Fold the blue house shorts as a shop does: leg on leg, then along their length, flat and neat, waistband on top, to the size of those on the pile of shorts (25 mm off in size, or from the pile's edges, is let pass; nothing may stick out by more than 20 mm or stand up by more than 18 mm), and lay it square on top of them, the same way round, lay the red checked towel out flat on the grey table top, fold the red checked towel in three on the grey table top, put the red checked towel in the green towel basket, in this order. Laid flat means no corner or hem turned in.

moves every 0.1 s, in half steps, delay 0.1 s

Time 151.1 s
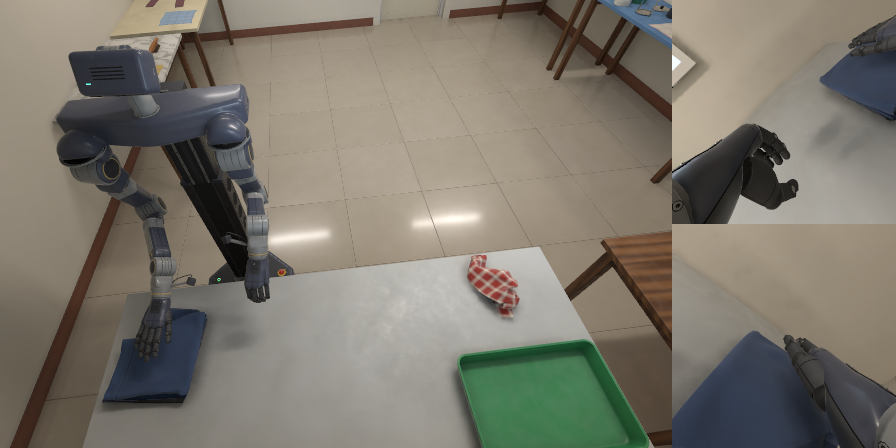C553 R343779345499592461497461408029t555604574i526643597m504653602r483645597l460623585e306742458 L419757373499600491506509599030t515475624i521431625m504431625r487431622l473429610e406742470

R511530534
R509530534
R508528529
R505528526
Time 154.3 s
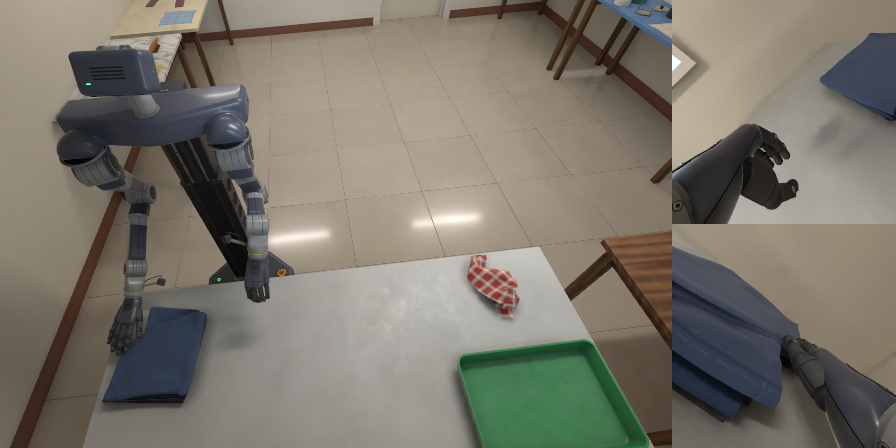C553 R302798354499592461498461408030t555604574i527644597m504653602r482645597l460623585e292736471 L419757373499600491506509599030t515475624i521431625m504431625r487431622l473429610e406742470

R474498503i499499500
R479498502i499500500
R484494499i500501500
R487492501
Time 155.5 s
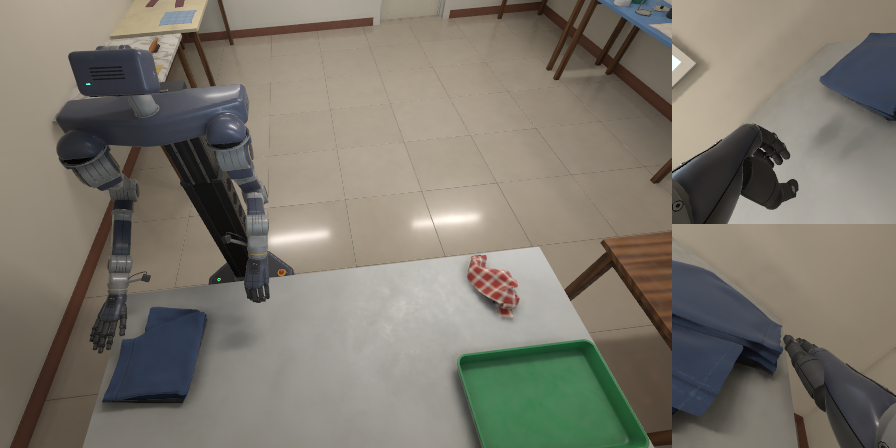C553 R295787353499592461497461408030t555604574i527644597m504653602r482645597l460623585e279732471 L419757373499600491506509599030t515476624i521431625m504431625r487431622l473429610e406742470

R501484498
hold
hold
R504478499500498500500
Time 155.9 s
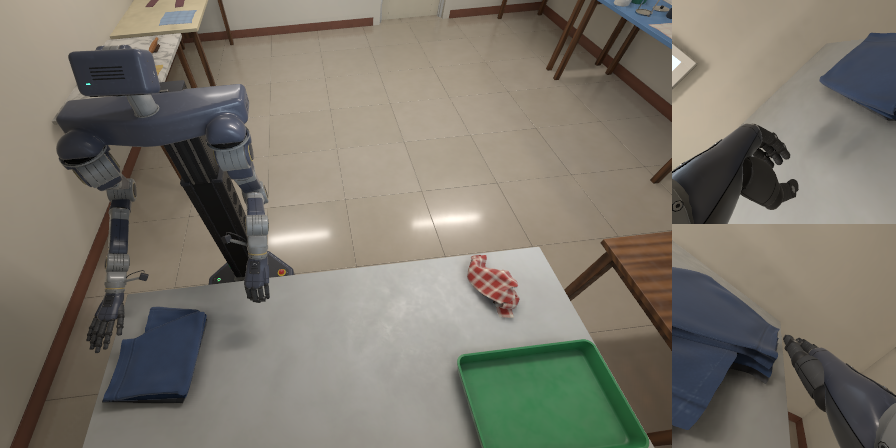C553 R295785352499592461497461408030t555604574i527644597m504653602r482645597l460623585e278731470 L419757373499600491506509599030t515475624i521431625m504431625r487431622l473429610e406742470

R509458498498498499500
R516448494496496501500
R519444491496496501500
R525448486496496499500
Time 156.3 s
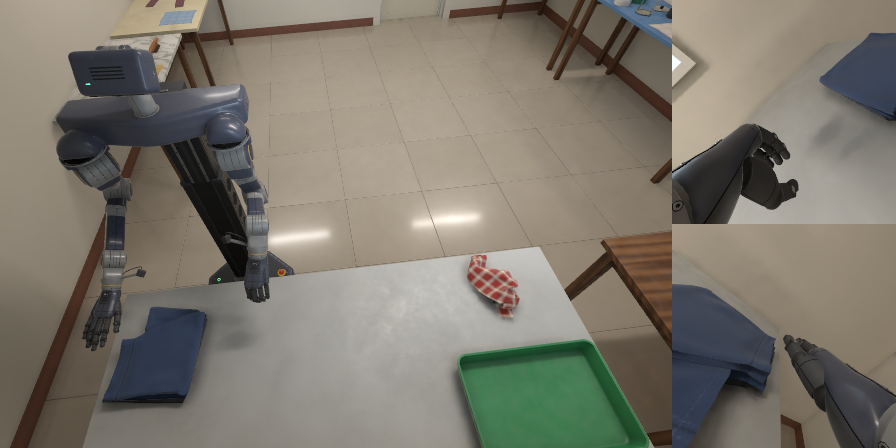C553 R298775350500591459500459409030t555604574i527644597m504653602r482645597l460623585e274730470 L419757373499600491506509599030t515475624i521431625m504431625r487431622l473429610e406742470

R532454484496496499500
R537460479496496501500
R545464475494494500500e505518468
R552466471494494500500e511522462
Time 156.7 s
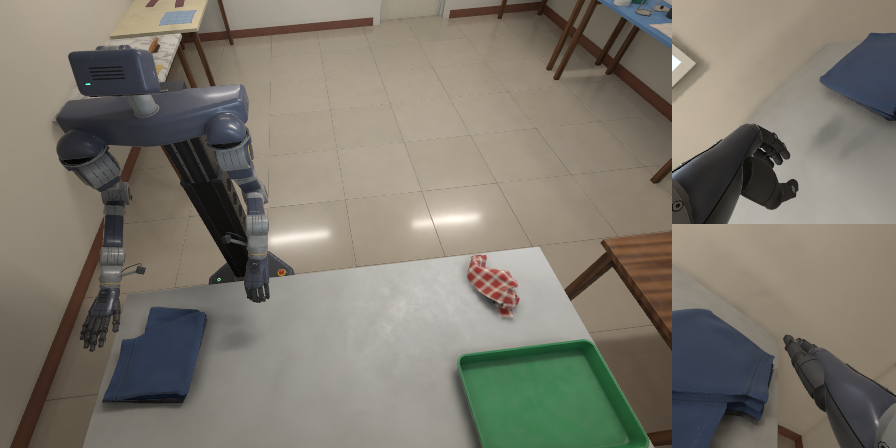C553 R306766346502590456503456410030t555604574i527644597m504653602r482645597l460623585e274732464 L419757373499600491506509599030t515475624i521431625m504431625r487431622l473429610e406742470

R555470468496494501500e526528460
R558476465496494499500e539530457
R560480463494496498500e546530457
R562484464494496500500
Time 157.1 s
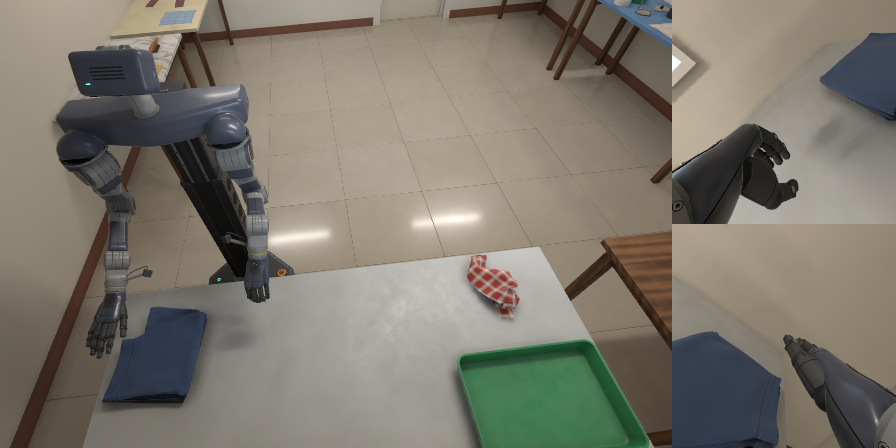C553 R319760337504588453506453412030t555604574i527644597m504653602r482645597l460623585e281739455 L419757373499600491506509599030t515475624i521431625m504431625r487431622l473429610e406742470

R560488465496496501500
R553492467496496499500
R543494473496496499500
R527496487
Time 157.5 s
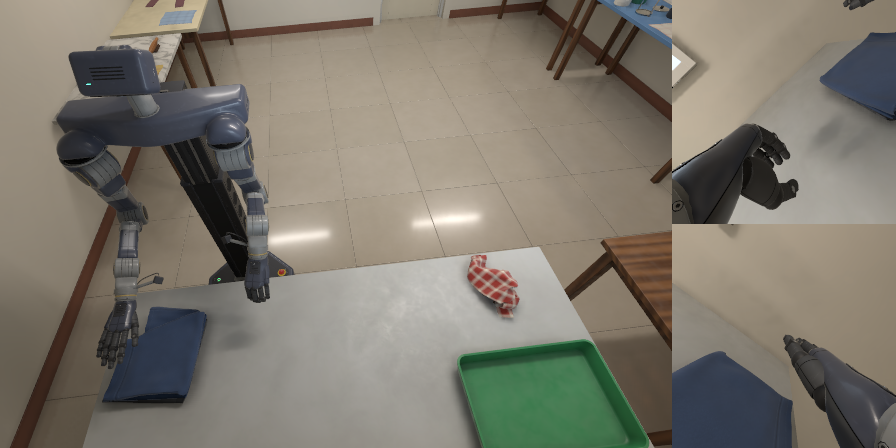C553 R331758330505587451509451414030t555604574i527644597m504653602r482645597l460623585e293744447 L419757373499600491506509599030t515476624i521431625m504431625r487431622l473429610e406742470

R509498498
hold
hold
hold
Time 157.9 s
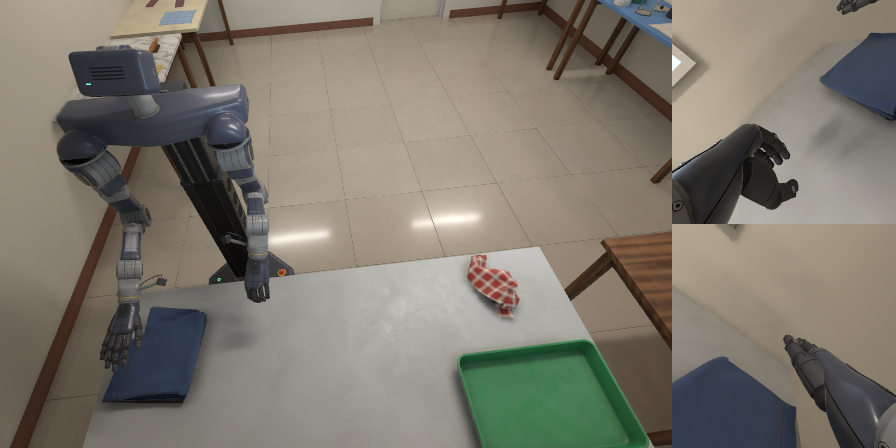C553 R332758329506587451509450414030t555604574i527644597m504653602r482645597l460623585e294744447 L419757373499600491506509599030t515475624i521431625m504431625r487431622l473429610e406742470

Ri500499500
Rt511492504i499495505m500498502r500499501
Rt523467521i497485515m500487512r501494506l501499502
Rt515437538i496477520m500471519r503484514l503497504
Rt480414546i495469522m500468518r504473519l507491511
Rt441413531m500468512r504470517l510484515
